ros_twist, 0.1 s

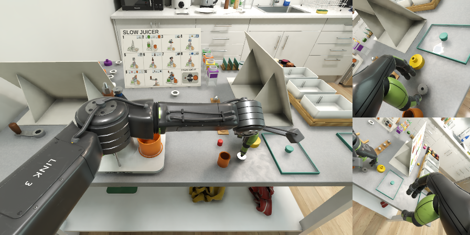R 300 -420 1142, 0 0 -100, 100 0 0, 35, tips 15 22 125, 24 72 126, 7 72 125, -10 40 66, -22 39 60. L 472 -230 890, -2 -3 -100, -86 51 0, 41, tips 14 -19 124, 24 -74 126, 6 -75 125, -10 -40 66, -22 -39 59. Base. Head 0 41. Camera 105 -4 1337, 75 0 -66, 0 -100 0

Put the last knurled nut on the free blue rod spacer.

right_twist: {linear: {x: 0.000, y: 0.000, z: 0.000}, angular: {x: 0.00, y: 0.00, z: 0.00}}
right_gripper: {position: 0.035}
right_thumb: {thumb_x: 0.000, thumb_y: 0.000, thumb_z: 0.000}
right_index: {index_x: 0.000, index_y: 0.000, index_z: 0.000}
right_middle: {middle_x: 0.000, middle_y: 0.000, middle_z: 0.000}
right_ring: {ring_x: 0.000, ring_y: 0.000, ring_z: 0.000}
right_little: {little_x: 0.000, little_y: 0.000, little_z: 0.000}
left_twist: {linear: {x: -0.005, y: 0.000, z: -0.051}, angular: {x: 0.00, y: 0.00, z: 0.00}}
left_gripper: {position: 0.044}
left_thumb: {thumb_x: 0.009, thumb_y: 0.017, thumb_z: 0.010}
left_index: {index_x: 0.000, index_y: -0.010, index_z: 0.000}
left_middle: {middle_x: 0.010, middle_y: -0.017, middle_z: 0.000}
left_ring: {ring_x: 0.000, ring_y: 0.000, ring_z: 0.000}
left_little: {little_x: 0.000, little_y: 0.000, little_z: 0.000}
cmd_vel: {linear: {x: 0.000, y: 0.000}, angular: {z: 0.00}}
head: {pan: 0.00, tilt: 0.00}
